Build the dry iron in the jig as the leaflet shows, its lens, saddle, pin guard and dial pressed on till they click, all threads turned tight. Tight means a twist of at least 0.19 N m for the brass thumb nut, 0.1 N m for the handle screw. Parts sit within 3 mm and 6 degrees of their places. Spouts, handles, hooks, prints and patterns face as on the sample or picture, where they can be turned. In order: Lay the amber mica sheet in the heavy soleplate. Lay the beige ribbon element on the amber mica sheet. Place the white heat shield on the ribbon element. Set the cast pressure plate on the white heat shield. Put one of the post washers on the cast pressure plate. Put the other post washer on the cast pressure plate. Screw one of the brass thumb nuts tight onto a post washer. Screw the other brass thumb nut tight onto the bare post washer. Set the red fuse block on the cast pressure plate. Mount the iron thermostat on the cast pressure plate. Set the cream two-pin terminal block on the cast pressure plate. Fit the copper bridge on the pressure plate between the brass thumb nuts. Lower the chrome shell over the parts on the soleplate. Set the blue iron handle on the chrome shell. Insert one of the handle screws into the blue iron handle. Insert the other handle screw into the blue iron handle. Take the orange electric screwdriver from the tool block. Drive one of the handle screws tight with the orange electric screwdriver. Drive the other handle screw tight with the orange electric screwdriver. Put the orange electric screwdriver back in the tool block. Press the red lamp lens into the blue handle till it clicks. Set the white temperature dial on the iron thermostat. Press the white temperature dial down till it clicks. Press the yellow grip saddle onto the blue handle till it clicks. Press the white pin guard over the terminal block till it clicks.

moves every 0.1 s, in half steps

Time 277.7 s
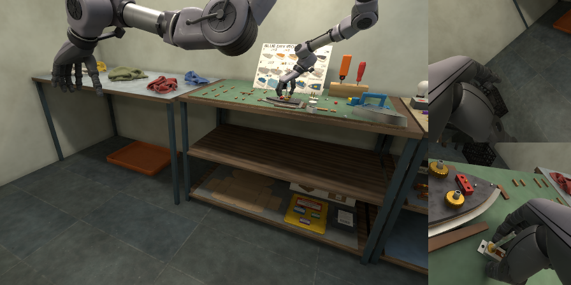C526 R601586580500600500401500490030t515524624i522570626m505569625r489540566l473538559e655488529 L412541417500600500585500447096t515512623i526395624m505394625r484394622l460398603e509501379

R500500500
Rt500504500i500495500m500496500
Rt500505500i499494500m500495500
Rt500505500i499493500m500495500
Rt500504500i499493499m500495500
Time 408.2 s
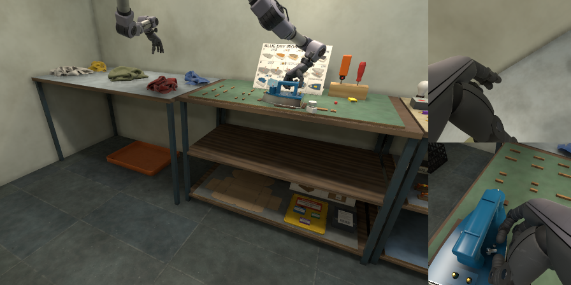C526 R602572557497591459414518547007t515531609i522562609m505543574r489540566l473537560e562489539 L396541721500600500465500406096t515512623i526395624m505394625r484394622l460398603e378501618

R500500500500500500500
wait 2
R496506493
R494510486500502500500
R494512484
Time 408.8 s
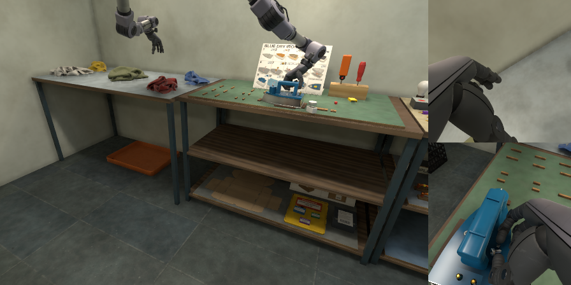C526 R601574555497591459414518548007t515531609i522562609m505543574r489540566l473537560e561490538 L396541721500600500465500406096t515512623i526395624m505394625r484394622l460398603e378501618

R497512489
R498512493500502500500
R497510497
R499508498
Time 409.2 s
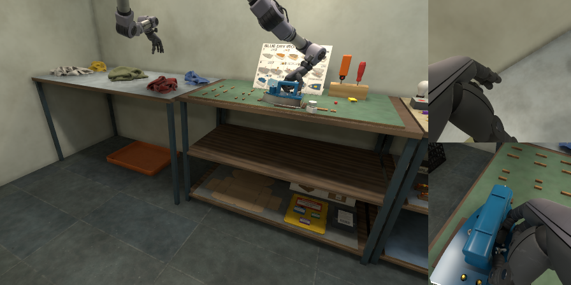C526 R601576553496591459415518549007t515531609i522562609m505543574r489540566l473537560e561490538 L396541721500600500465500406096t515512623i526395624m505394625r484394622l460398603e378501618

R499506498
R499504498t501500500
hold
Rt501502500i500499500
Rt501505500i500495500
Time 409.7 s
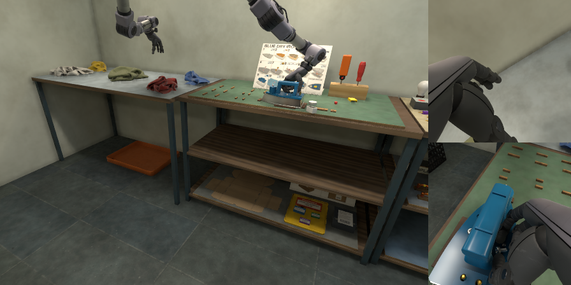C526 R601577553496591459415518549005t515532608i522561609m505543574r489540566l473537560e561490539 L396541721500600500465500406096t515512623i526395624m505394625r484394622l460398603e378501618

hold
Ri499495500
Rt500502500i499495500
Rt500498500i500499500
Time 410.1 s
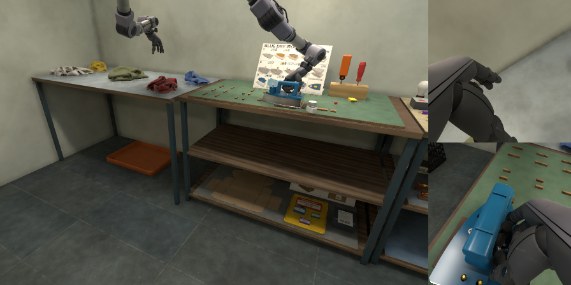C526 R601577553496591459415518549000t515535609i522556610m505543574r489540566l473537560e561490539 L396541721500600500465500406096t515512623i526395624m505394625r484394622l460398603e378501618

Rt501501498i500498498m500500499r500500499l500500499
Ri500499498m500500497r500500497l500500497
Rt501503499i500498499
R501496502m500500497r500500497
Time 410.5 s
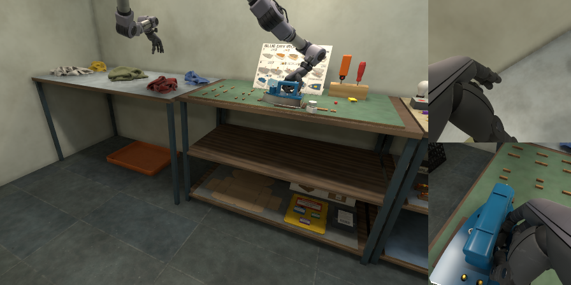C526 R601577553496591459415518549000t516535607i522556609m505543571r489540563l473538557e561490539 L396541721500600500465500406096t515512623i526395624m505394625r484394622l460398603e378501618

R501494502m500500497r500500497l500501498
R501494502r500501498
R501496502
R501496502
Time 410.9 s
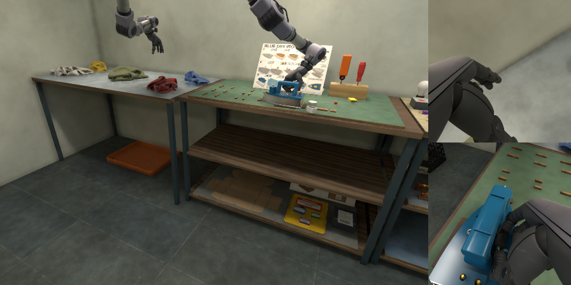C526 R601576554496591459415518549000t516536608i522556609m505543569r489541561l473538555e561490538 L396541721500600500465500406096t515512623i526395624m505394625r484394622l460398603e378501618

hold
hold
hold
R503492511
R507486525
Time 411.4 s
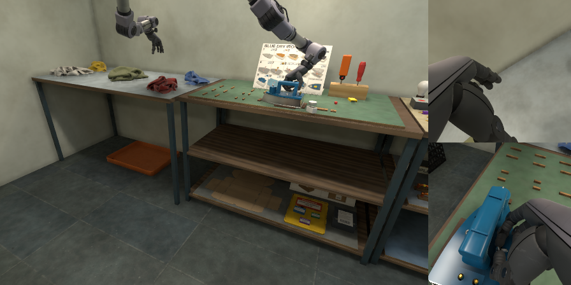C526 R602574555496591459415518549000t516536608i522556609m505543569r489541561l473538555e561490538 L395541721500600500465500406096t515512623i526395624m505394625r484394622l460398603e378501618

R509484548
R506490566
R493496581500508500500
R477502587500516500500
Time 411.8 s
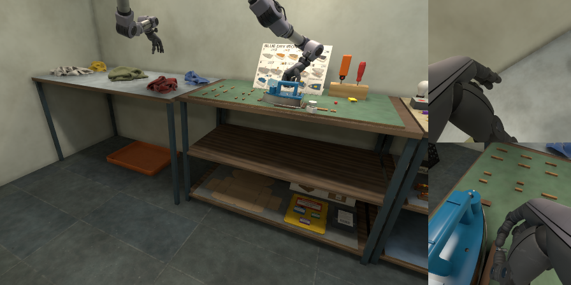C526 R602573567495591459416518551000t516536608i522556609m505543569r489541561l473538555e562486553 L396541721500600500465500406096t515512623i526395624m505394625r484394622l460398603e378501618

R457510575499530498500
R439518567501542498500
R423524557500548500500
R419524557501552502500
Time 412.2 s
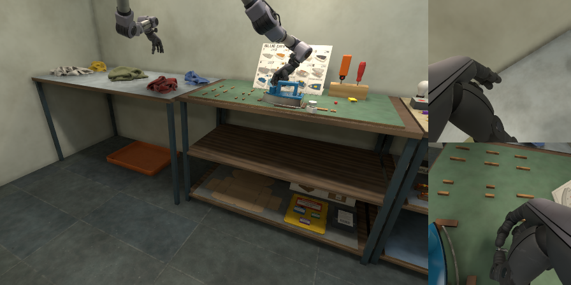C526 R590576582486591461432520571000t516536608i522556609m505543569r489541561l473538555e556494546 L396541720500600500465500406096t515512623i526395624m505394625r484394622l460398603e378501618

R424524555501550502500t500502500i500497499m500500499r500500499l500500499
R433526545502544501500
R454534530502530501500t500503499i500496498m500501498r500501498
R473538515502518501500t500504499m500501498r500501498l500501498
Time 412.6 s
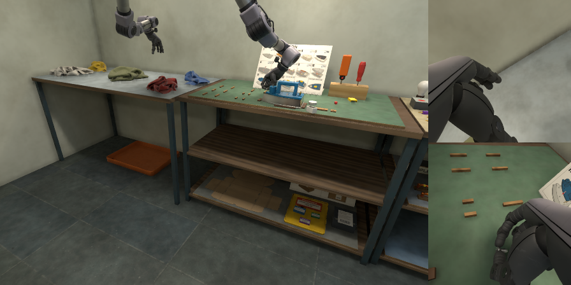C526 R577581592474591467456519588000t515536608i522555610m505544568r488541560l473538554e549500538 L395541721500600500465500406096t515512623i526395624m505394625r484394622l460398603e378501618

R490532507t500503499
R498522501t501502499i500497498l500500499
R499510502500500500500t501502499m500499501r500499501l500500501
R500506500
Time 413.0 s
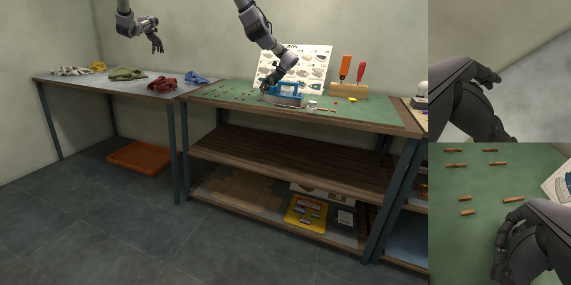C526 R575586593473591469459518589000t515535608i522555609m505544567r488541559l473539553e547501541 L396541721500600500465500406096t515512623i526395624m505394625r484394622l460398603e378501618

Rl500500501
hold
hold
R500504500
R500508500
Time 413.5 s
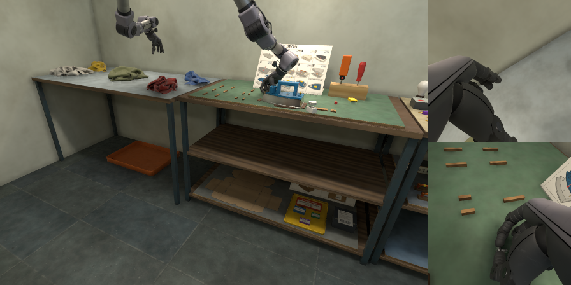C526 R575587593473591469459519589000t515535608i522555609m505543567r488541560l473539554e547501541 L396541721500600500465500406096t515512623i526395624m505394625r484394622l460398603e378501618

R500510500
R500510500
R500508500
R500506500i500498499m500500501r500500501
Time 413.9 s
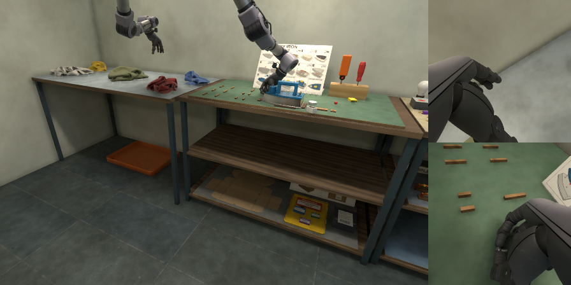C526 R575589593473591469459518589000t515535608i522555609m505543567r488541560l473539554e547501543 L396541721500600500465500406096t515512623i526395624m505394625r484394622l460398603e378501618

R500504500t500501500i500499500m500500501r500500501
Rt500499500i500501500m500500499r500500499
Rm500500499r500500499
Rt500499500i500501500
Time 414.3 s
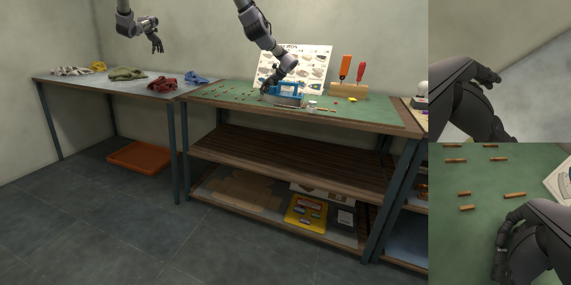C526 R575589593473591469459519589000t515535608i522556610m505543567r488541559l473539554e547501544 L396541721500600500465500406096t515512623i526395624m505394625r484394622l460398603e378501618

Rt500498500i500502500
Rt500496500i500503500
Rt500495500i500506500m500500502r500500502l500499502
Rt500497500m500500505r500499504l500499503
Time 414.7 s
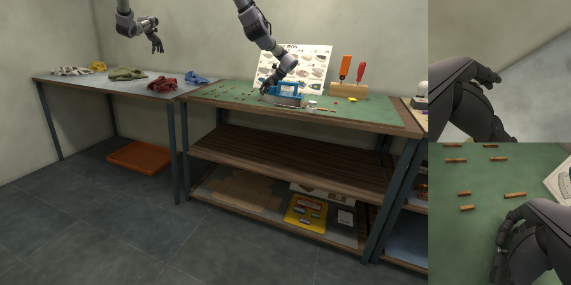C526 R575590593473591469459519589004t515532608i522559610m505543567r488541559l473539554e547501544 L396541721500600500465500406096t515512623i526395624m505394625r484394622l460398603e378501618

Rm500500506r500499505l500499504
R500498500r500499504
R500492500r500500503l500500502
R500482500m500500501
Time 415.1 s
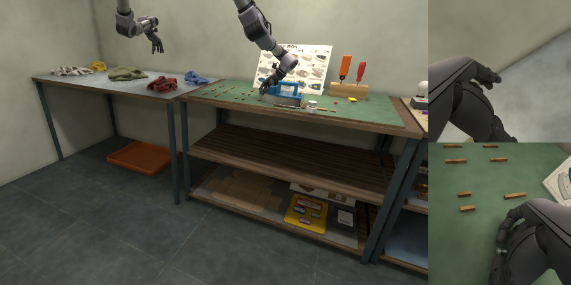C526 R575589593473591469459519589008t515530608i522563610m505543573r489540565l473538558e547501543 L396541721500600500465500406096t515512623i526395624m505394625r484394622l460398603e378501618

R500474500m500500501l500500501
R500470500
R500478500
R500488500
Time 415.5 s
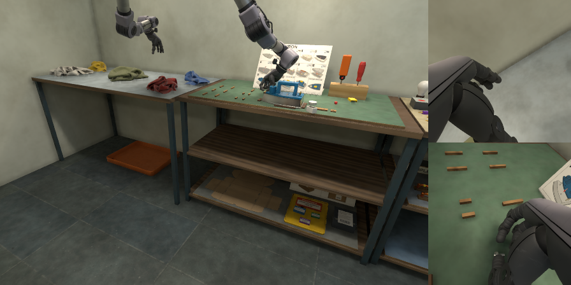C526 R575584593473591469459519589008t515530608i522563610m505543574r489540566l473538559e548501538 L396541721500600500465500406096t515512623i526395624m505394625r484394622l460398603e378501618

R500494500
R500496500
hold
hold
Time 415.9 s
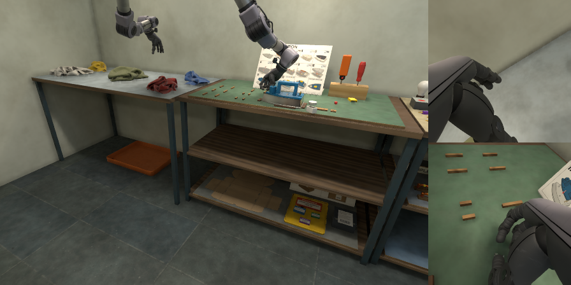C526 R575583593473591469459519589008t515530608i522563610m505543574r489540566l473538559e548501537 L396541721500600500465500406096t515512623i526395624m505394625r484394622l460398603e378501618

R501500498501512498500
R501500498502524499500
R500500494502540501500
R499500496504554501500
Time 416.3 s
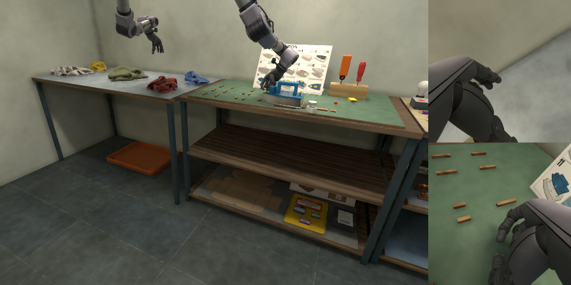C526 R575583593470591473470518594008t515530608i522563610m505543574r489540566l473538559e548501531 L396541721500600500465500406096t515512623i526395624m505394625r484394622l460398603e378501618

R499500496504566501500
R500502494504570501500
R498502493504572501500
R498502493504572499500
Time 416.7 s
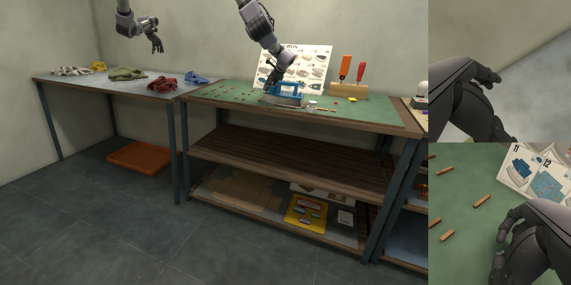C526 R575583592461591491515516597008t515530608i522563610m505543574r489540566l473538559e545500514 L396541721500600500465500406096t515512623i526395624m505394625r484394622l460398603e378501618

R496502493504572499500
R495502494504572499500
R495502494504572499500
R495500496504574499500
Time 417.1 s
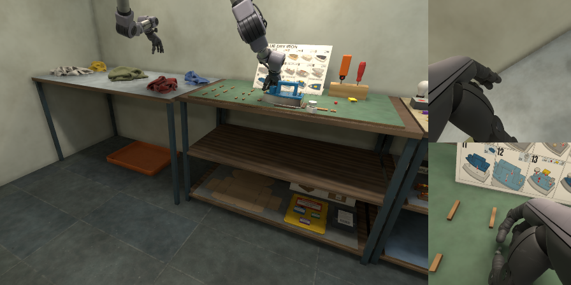C526 R574583592463591517567514573008t515530608i522563610m505543574r489540566l473538559e535502504 L396541721500600500465500406096t515512623i526395624m505394625r484394622l460398603e378501618

R493500496504574499500
R492502498504572499500
R493504496504572499500
R493504496504574499500
